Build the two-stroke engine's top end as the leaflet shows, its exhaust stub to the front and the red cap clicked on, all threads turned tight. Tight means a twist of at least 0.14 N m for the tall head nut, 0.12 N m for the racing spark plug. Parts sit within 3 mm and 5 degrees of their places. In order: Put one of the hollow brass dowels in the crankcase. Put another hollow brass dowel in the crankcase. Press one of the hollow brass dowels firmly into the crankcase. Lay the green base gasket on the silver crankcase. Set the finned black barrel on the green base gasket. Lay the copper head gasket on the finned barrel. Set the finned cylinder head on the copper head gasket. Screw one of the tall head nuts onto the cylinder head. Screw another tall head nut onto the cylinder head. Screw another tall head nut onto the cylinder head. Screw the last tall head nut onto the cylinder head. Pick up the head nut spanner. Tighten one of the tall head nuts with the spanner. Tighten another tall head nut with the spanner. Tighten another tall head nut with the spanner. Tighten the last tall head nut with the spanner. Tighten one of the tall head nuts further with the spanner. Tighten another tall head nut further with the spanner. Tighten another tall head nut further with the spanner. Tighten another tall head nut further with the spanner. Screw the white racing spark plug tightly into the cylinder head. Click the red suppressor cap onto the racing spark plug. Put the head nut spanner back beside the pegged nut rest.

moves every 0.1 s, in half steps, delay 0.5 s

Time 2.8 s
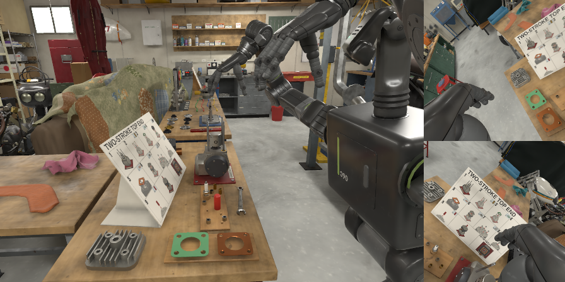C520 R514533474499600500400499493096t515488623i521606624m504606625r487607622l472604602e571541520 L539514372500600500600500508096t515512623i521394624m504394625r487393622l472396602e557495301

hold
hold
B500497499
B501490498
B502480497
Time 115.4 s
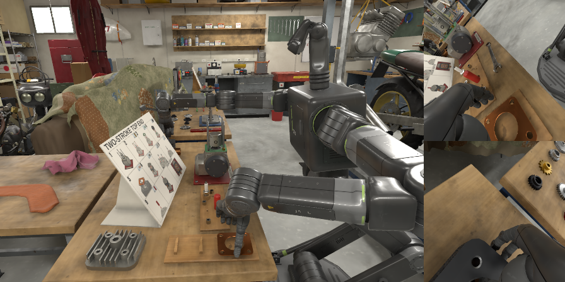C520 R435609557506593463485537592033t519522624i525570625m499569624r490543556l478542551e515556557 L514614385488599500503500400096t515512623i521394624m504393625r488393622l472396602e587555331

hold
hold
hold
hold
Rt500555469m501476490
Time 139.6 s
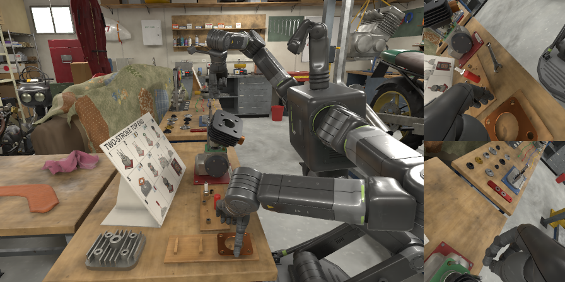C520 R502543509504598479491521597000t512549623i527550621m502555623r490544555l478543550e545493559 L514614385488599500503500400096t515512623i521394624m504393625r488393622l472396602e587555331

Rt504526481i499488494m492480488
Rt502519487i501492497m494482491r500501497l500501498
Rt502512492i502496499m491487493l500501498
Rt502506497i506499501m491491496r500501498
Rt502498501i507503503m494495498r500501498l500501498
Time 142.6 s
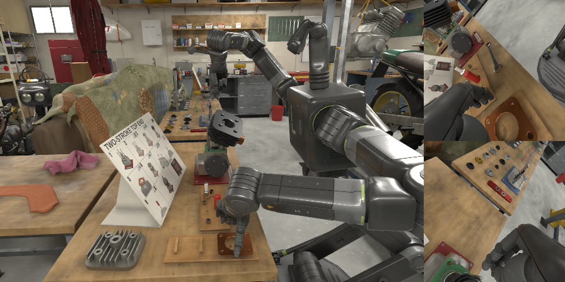C520 R502543509504598479491521597000t512551619i523542623m504556626r490541559l478540554e545493559 L514614385488599500503500400096t515512623i521394624m504393625r488393622l472396602e587555331

Rt502498501i507503501m494496499r500501498l500501498
R504500505497500501500t502494503i504507503m501498500 L502492501499500497500t500492501i500509501m500505500r500504500l500502501
R511504515487498505500t502481505i504516504m502508502r500499502l501498502 L499470502501496491500t500486501i500514501m500510500r500510500l500506504
R519510525474496509500t500463506i504531504m501527503r500498507l501497506 L497444505504488483500t500486501i500514501m500513500r500511500l500508504
R525516534467494513500t501457503i501537502m501533501r500497510l501497508 L492420519507478468500t500494500i500506500m500512500r500511500
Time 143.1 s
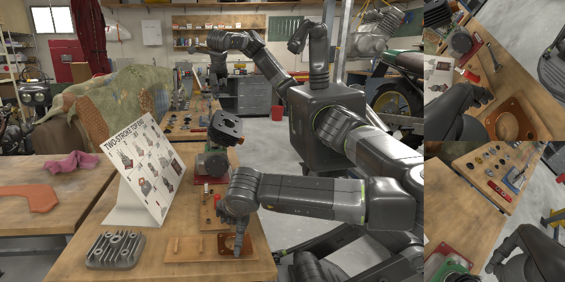C520 R502543509504598479491521597000t510553618i519542622m509557626r490543556l478542551e545493559 L514614385488599500503500400096t515512623i521394624m504393625r488393622l472396602e587555331

R530518538462494513500i499528499m501525498r500498508e551546596 L490406536510470454500t500496500i500503500m500505500r500504500l500504502
R531520536461494514500t502485499i498516498m501511497e560554597 L483404556513460439500t500497500m500500501r500505500l500502501
R529520532459494513500i497506499m501503498r500500502l500500502 L479410570514454430500t500498500m500502500r500503500
R530524528461494514500t502499500m501500499 L476416581516450424500
R529526522459494513500i498501500m501499499r500500501l501500502 L478424585517450422500e425454524
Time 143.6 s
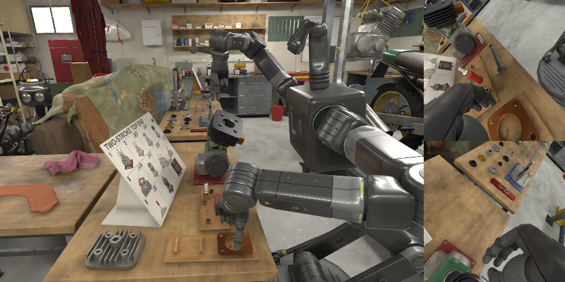C520 R504544510501596472489528595016t511533624i528560626m504568629r490542557l478541552e548495565 L514609385493600501506501400079t515499624i521408625m504403625r488402622l472402606e585554331

R531530511461494514500t501501500i499500500e548598572 L480440583516450424500e436470522
R532532503461494514500t501501500 L481458581516448424500e449484518
R532536495461494514500m500499500 L483478581517448422500e458506512
R532536488459494513500 L486490580517448422500
R532538485459494513500t501501500i499500500m500499499 L487498579516448424500
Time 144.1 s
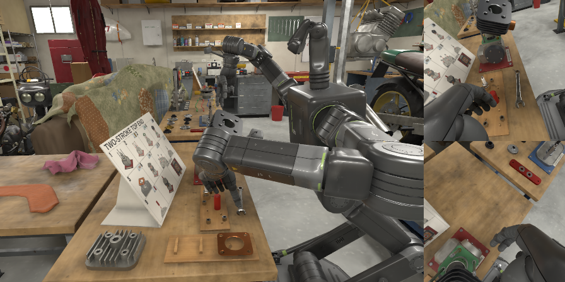C520 R510548517493582443480555581073t513503624i525589626m505592627r490540565l478539558e561509588 L512588398538591516538500407070t515495624i521411625m504410625r488410622l472408608e569545333

R530536484461494514500 L489498580518448425500
R528534488467494513500 L490500583519448423500e493548500
R522526489474496509500 L493502585519448423500e497570498
R515514493485498504500 L492504586517448422500e498572499
R505506496 L494506590517448422500e492558504
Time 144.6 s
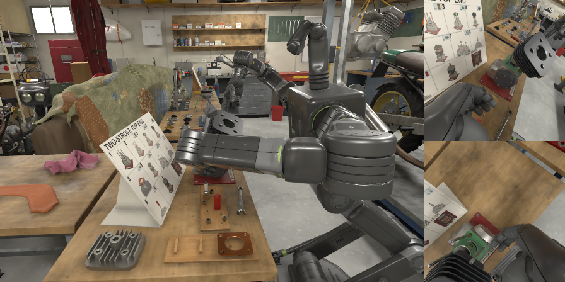C520 R517556516488558419469575558071t514503624i524589626m506590626r490540566l479539560e573531602 L509577419571550550566477429070t515495624i521411625m504411625r488410622l472408608e556542337

L494502593515450425500e487548508
L497504590514452430500e481544514
L497500578513460441500e475530515
L498498557511470456500e475516515
L500498529
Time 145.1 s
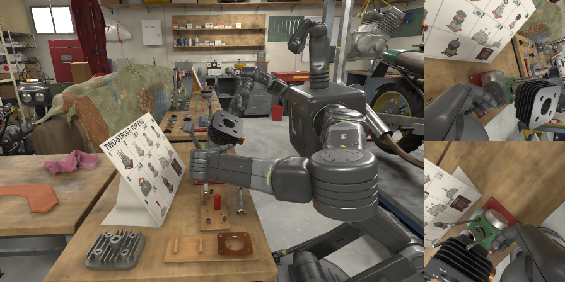C520 R523562513487535407460584537070t515504624i523589626m506590625r490540566l479539560e587547606 L506576440558497582566442452070t515495624i521411625m504411625r488410622l472408608e553552338

L500498510501494491500
hold
hold
hold
hold
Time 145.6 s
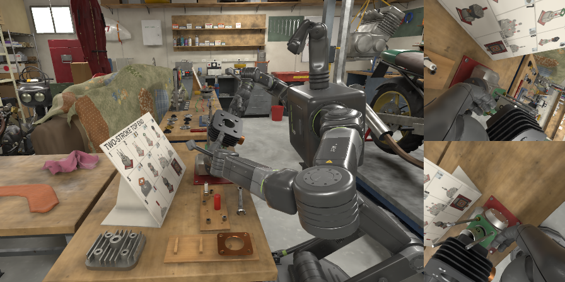C520 R523562513487535407460584537070t515504624i523589626m506590625r490540566l479539560e587548606 L503575460517467593543418463070t515495624i521411625m504411625r488410622l472408608e548561341

hold
R499500497 L499500497
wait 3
R495504487504492498500 L503498514
R492510473506486495500 L504494527e481508514
R489516463507482493500 L505492535e473502518
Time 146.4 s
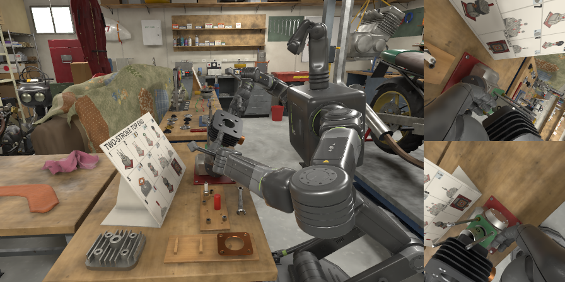C520 R523562513487535407460584537070t515504624i523589626m506590625r490540566l479539560e586547606 L503575462513466593541416463070t515495624i521411625m504411625r488410622l472408608e547561342

R490516464507484493500 L505492532e473496518
R494514469505490496500 L505492528e473486515
R499510473 L505490525e475484515
R503510475 L504490522e478484514
R501506477 L505490521e480482511
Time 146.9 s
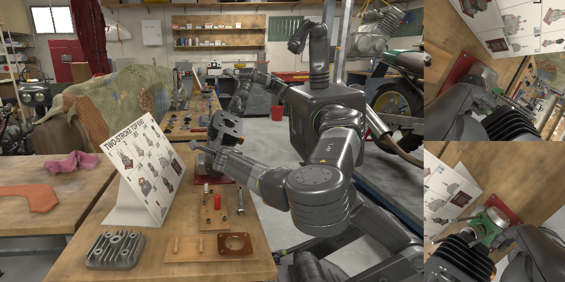C520 R522564509493537407459584537070t515504624i523589626m506590625r490540566l479539560e583544605 L503575465513466593541416463070t515495624i521411625m504411625r488410622l472408608e546561343

R501504484 L504494512e487490508
Le494496505
hold
hold
Ri501500500
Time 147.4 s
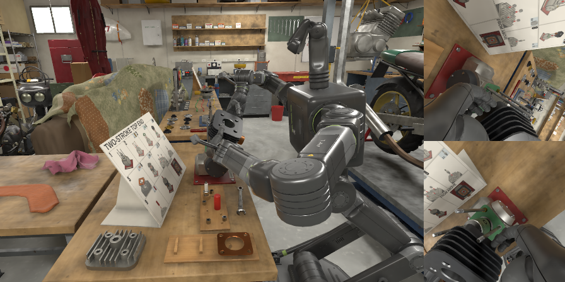C520 R521567503499540408459584537070t515504624i523589626m506590625r490540566l479539560e574537603 L504573471513466593541416463070t515495624i521411625m504411625r488410622l472408608e540559346

Rt500506500i500496500m500495500 Lt500495500i500506500m500505500r500505500l500505501
hold
Rt500506500i500495500m500495500 Lt500495500i500506500m500505500r500504500l500506500
Rt500505500i500495500m500495500 Lt500495500i500505500m500505500r500505500l500505500
Rt500504500i500495500m500495500 Lt500495500i500505500m500505500r500505500l500505500
Rt500504500i500495500m500495500 Lt500496500i500505500m500505500r500505500l500505500
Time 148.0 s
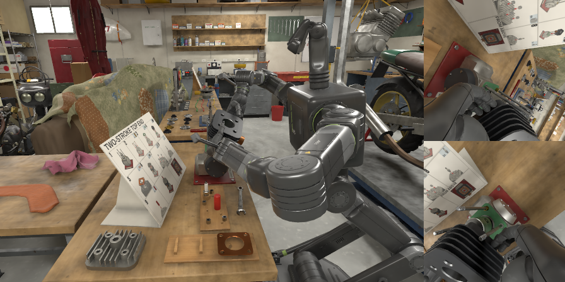C520 R521568501499540408459583537070t515504624i524589625m506589625r490540566l479539560e572536603 L504572472513466593541416463070t515495624i521411625m504411625r488410622l472408608e538557347

Rt500504500i500495500m500495500 Lt500496500i501500500m500505500r500505500l500505500
Rt500504500i500495500m500495500 Lt500496500m500499500r500505500l500505500
Rt500499500i500495500m501500500 Lt500496500i500499500m500499500r500500499l500505500
Ri500495500 Lt500494500i500504500m500503500r500501500l500501500
Rt500501500i501500500m500499500 Lt502477495i499513498m500508498r500503499
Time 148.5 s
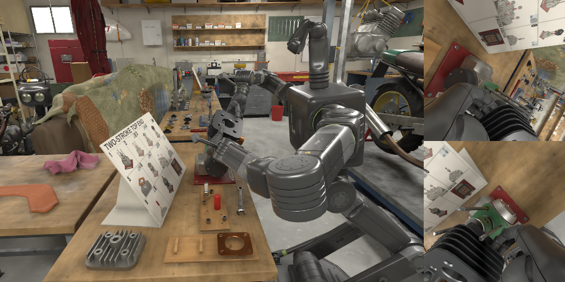C520 R521568501499540408459584537054t515513624i523583625m506581625r490540566l479539560e572536603 L504572472513466593541416463053t515487624i521420625m504419625r488419622l473418609e538557347

Rt501518498i500492499m499491498r500500498l500500499 Lt503462488i499521496m500512497r500506499
Rt503534492i499484497m499483495r500500497l500500497 Lt504458484i499523495m500513497r500507499
Rt504544484i498477494m499477492r500500497 Lt504457483i500525494m500515496l500501500
Rr500500497l501500497 Lm500516496l500502500
R501500498t504544484i498476494m499476492r500500497
Rr500500497l501501498 Li499526494
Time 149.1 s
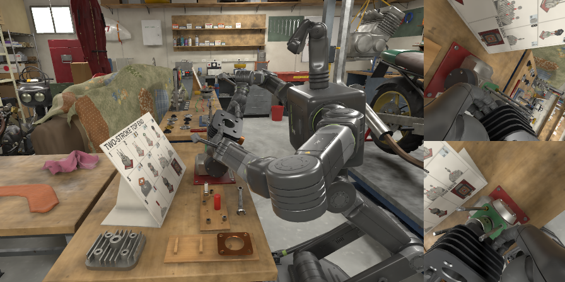C520 R521568502499540408459584537050t515514624i524578626m507579625r490540566l479539560e572536603 L504572472513466593541416463047t515482624i521421625m504421625r488421622l472424609e538557347

Rr500500497l500500498
hold
R502498497t504544483m500477492r500501497l500500498
R502494497498498496500 L505494496498500496500
R502488497494496491500 L508486496494498491500
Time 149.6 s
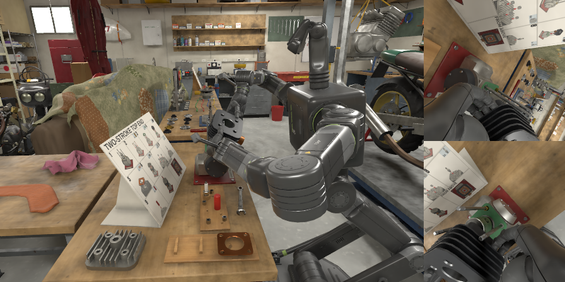C520 R521568501499540408459584537044t515517624i524577625m506577625r490540561l479539555e572536603 L504572472513466593541417463045t515481624i521421625m504421625r487421622l472426609e538557347

R501484498491496489500m499476492r499501499l500501499 L511478495490496486500
R501480498489496488500 L513472495489496485500
R500476500487496487500 L512466496489494485500
R499476502486494485500t504542484i497475494m499475491r500501499l500501499 L511466498487494484500
R495476504484494484500 L507466500485494483500
R492476504484494481500 L506464499486494481500
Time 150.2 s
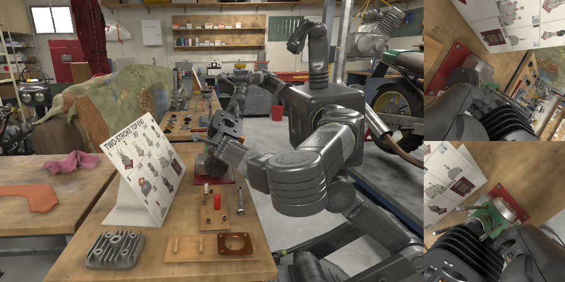C520 R521567501502538407462586534044t515518624i524578625m507578625r490541557l479540552e572536603 L504572472511468594538414466045t515480624i521421625m504421625r487421622l472426609e538555347

R493478503484494481500 L506464499486494481500e511434515
R494480501484494481500 L506466499486494481500e513442513
R496482502485494483500 L506468499485494483500e513448513
R493480503485494483500 L504466501486494481500e511450515
R495482504485492483500 L504466501486494481500
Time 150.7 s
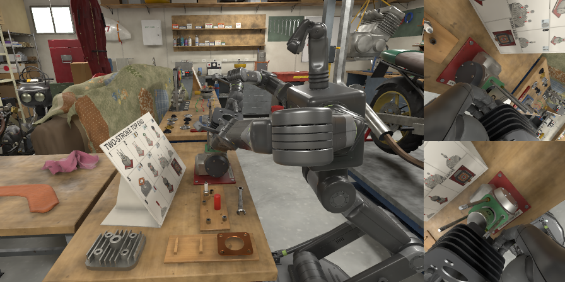C520 R520563502510527404472593523044t515519624i523578625m506578626r490542556l478541551e572537603 L506566471503477597528407478045t515480624i520421625m503420625r487420622l472426609e539534349

R494482501484494481500 L504466501486494481500
R496482502485494480500 L504466501486494481500
R497482501485494483500 L504466501488494482500
R498484499491496489500 L503474499492496487500t503459484m501517496r501508499
hold
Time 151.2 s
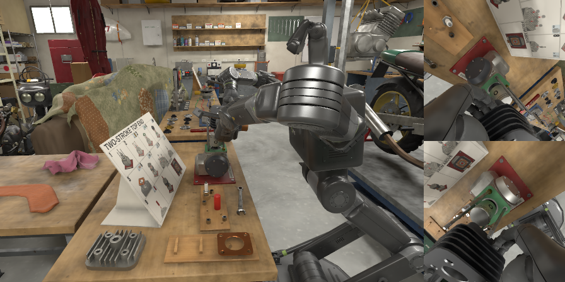C520 R519558503518512402487599510044t515519624i523578625m506578626r490542556l478541551e570538602 L507560471495490599513401491045t515480624i521420625m503420625r487420622l472426609e542520352

hold
hold
R503478499501500503500 L503476499503500502500
R501460503 L501458503502500504500
R492450509499500504500 L492448512502500504500
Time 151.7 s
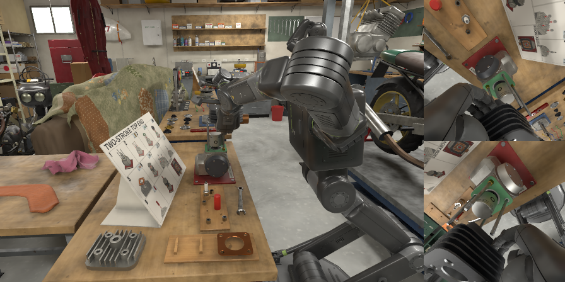C520 R518555504523499403499600499044t515519624i523578625m506578626r490542556l478541551e567538602 L507555471490502600500400502045t515480624i521420625m504420625r487420622l472426609e545510356

R484458516501500503500e493480493 L482456519502500504500
R472474527 L471474528
R465486534 L465486534
R465496534 L465494537
R468496529 L469494532
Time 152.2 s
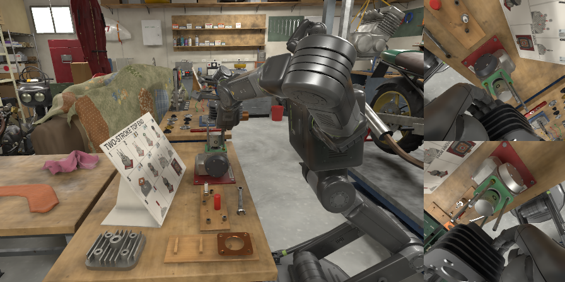C520 R517551504523500403498600499044t515519624i523578625m506578626r490542556l478541551e567538601 L506550472490501600502400501045t515480624i521420625m504420625r488420622l472426609e546509356

R481496516 L482494519
hold
L504494498
hold
hold
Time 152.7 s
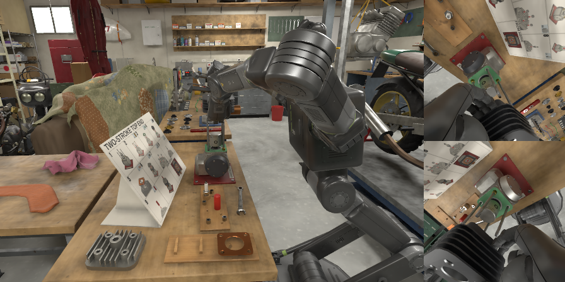C520 R509547511523500403497600499044t515519624i523578625m506578626r490542556l478541551e565535600 L499547479491501600503400501045t515480624i521420625m504420625r488420622l472426609e540507362

R502504497 L503504499
R502514497 L502514497502500497500
R503518495 L502518497
R503514495 L502514497
R502510497 L504510498
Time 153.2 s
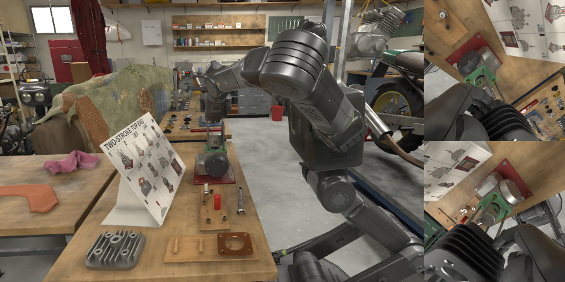C520 R508547513523500403497600499044t515519624i523578625m506578626r490542556l478541551e564535600 L497546481490501600503400501045t515480624i521420625m504420625r488420622l472426609e538507365

R504508498 L506508499
R504504498 L504504498
hold
R502496497
hold
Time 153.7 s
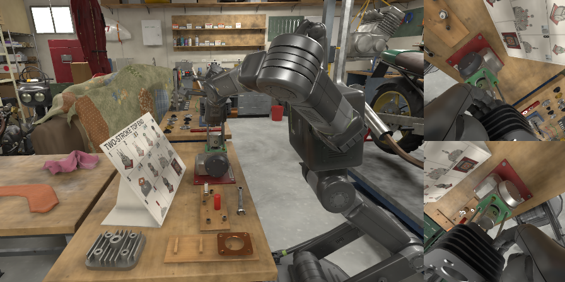C520 R508551513523500403497600499044t515519624i523578625m506578626r490542556l478541551e564537600 L497550481491500600502400501045t515480624i521420625m504420625r488420622l472426609e537508365

hold
L503494499
hold
R505494496
R506492495
Rt503542484r500501500
R503494495500500500500
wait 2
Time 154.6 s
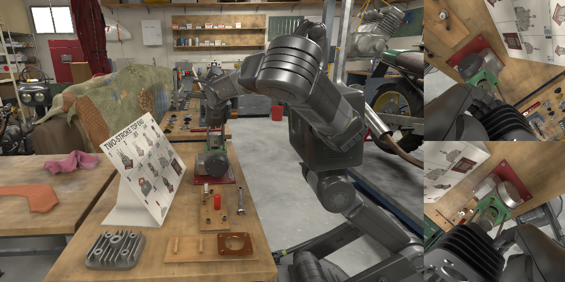C520 R508552513523500403497600499044t515519624i523578625m506578626r490542556l478541551e565537601 L497552481490500600502400501045t515480624i521420625m504420625r488420622l472426609e536509365

R502512497 L503512499
R502530497 L503530499
R503546495 L504546498
R502546497 L503548499
R503540495 L503540499
R505530496 L504532501
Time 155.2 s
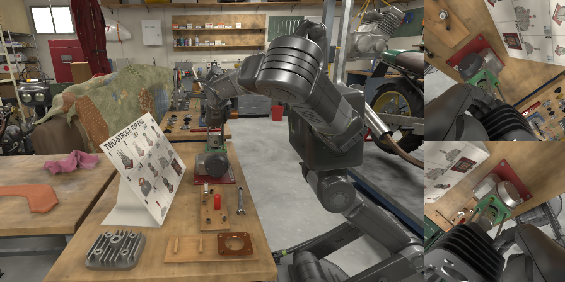C520 R508552513523500403498600500044t514519624i523578625m506578626r490543556l478541551e565537601 L497552481491500600502400501045t515480624i521421625m504420625r488420622l472426609e536509365

R505524496e499500497 L506524499
R503518495 L506520499
R502510497 L503510499
R503502495
hold
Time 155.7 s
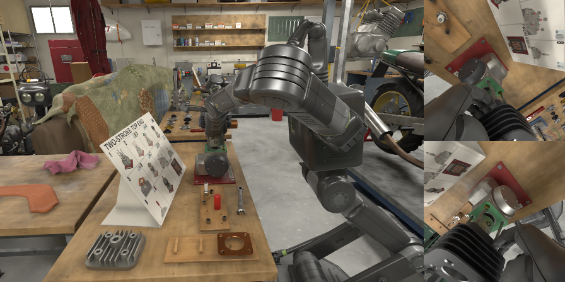C520 R508563513523500403498600500044t514519624i523578625m506578626r490543556l478541551e565540601 L497563481491500600502400500045t515480624i521420625m504420625r488420622l472426609e533512365

L504494498
hold
R503502495 L504504498
R503520495 L504522498
R503538495 L504538498
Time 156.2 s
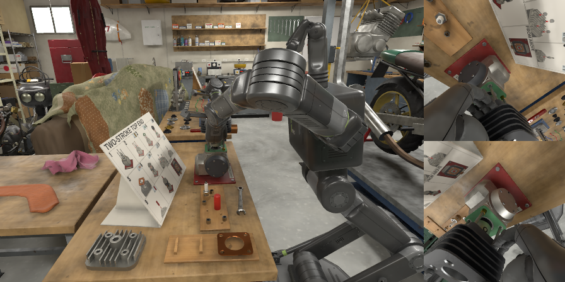C520 R508567513523501403498600500044t514519624i523578625m506578626r490543556l478541551e565541601 L497567481491500600502400500045t515480624i521421625m504420625r488420622l472426609e531514366

R503546495 L504546498
R503542495 L504542498r500508499l500503500
R506532495 L506532499
R506524495 L506524499
R506520495 L504520498
R505514493 L504516498
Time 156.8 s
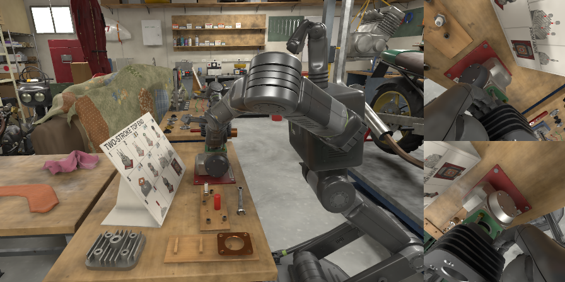C520 R508572513523501403498600500044t514518624i523578625m506578626r490543556l478541551e565542601 L497572481491500600502400500045t515480624i521421625m504420625r488420622l472426609e530515367

hold
Rt504545483i499478495m500478492 Li500524494l500498500
hold
R505498493500498500500
Rt505543482i498476493m499475491 Lt505456481i499526493m500516496r500505499l500502500
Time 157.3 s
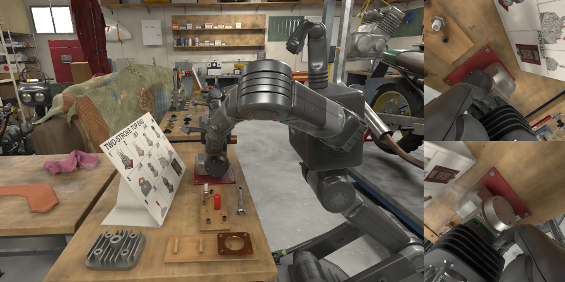C520 R508579513523500403497600499044t514517624i523577625m506576625r490543556l478541551e565544602 L497579481490500600503400500045t515481624i521422625m504422625r487421622l472427609e527518368

R505498493t504533489i498481496m499480494 L504498501t503467488i499520496m500512497l500501500
Rt501511498i499493499m500493498 L504498505500500500500t501488498i500507499m500504499r500502500l500499500
Rt500499500i501500500m501500500 Lt500501500i501500500m501500500r500500501
Rt500499500i500501500m501502500 L504498508500500500500t500501500i501499500m500499500r500499500l500497500
Rt500497500i500502500m500503500r500499501l500500501 L502498504t500502500i500498500m500497500r500497500l500496500
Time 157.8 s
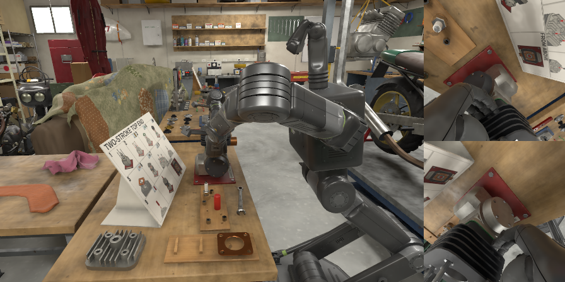C520 R508581513523500403498600500038t515522623i524575625m506576625r490543556l478541551e564544602 L497581480490500600502400500039t515478624i521425625m504424625r488424621l472426609e527520368

Rt500496500i500502500m500503500r500499502l500499502 Lt500503500i500497500m500497500r500497500l500495500
Rt500493500i500506500m500506500r500498505l501499504 Lt500508500i500493500m500493500r500493500l500493500
Rt500490501i500510500m500510500r500499505l501499504 Lt500511500i500489500m500490500r500489500l500490500
Ri500508500m500507500r500499505l501499505 Li500492500m499492500r500492500
Ri500504500m500503500r500499504l501499504 Li500497500m499498500r500498500
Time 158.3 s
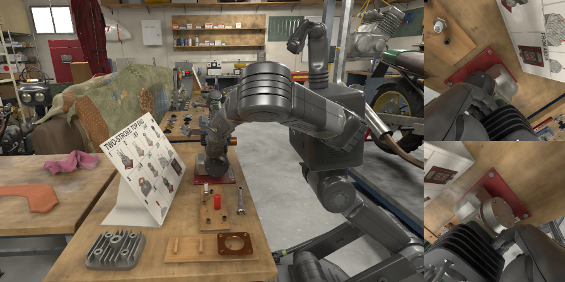C520 R508581513523500403498600500045t515518624i524577625m506578626r490543556l478541551e564545601 L497581480490500600502400500045t516482624i521422625m505422625r488422622l473425609e527519368

Rt501499500r500499503l501499503 L502498497t500501500i500502500m500501500l500498500
Rr500500502 Ll500498500
hold
hold
hold
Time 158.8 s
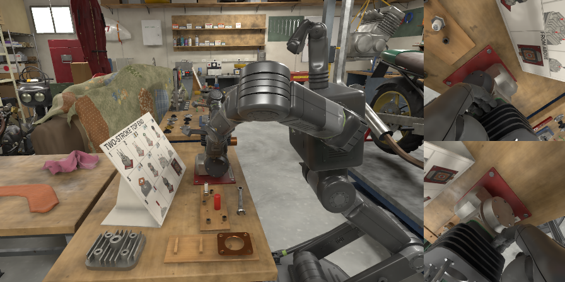C520 R508581513523500403497600500066t514506625i524586625m506588626r490541563l478540557e564544601 L497581481490500600502400500068t515493624i521411625m504411625r488411622l472412609e526519369

hold
R503498499 L502498494
R499498516 L503498478
R494498537 L507498458
R489496555 L508498442501502503500
R485490565 L508496435498506506500t500502500i500498500m500498500r500498500l500498499
R484478574e514494505 L508496428497516515500t500508500i500492500m500493500r500492500l500493497
R480466583 L509496424496528527500t500513500i500487500m500487500r500487500l500489495
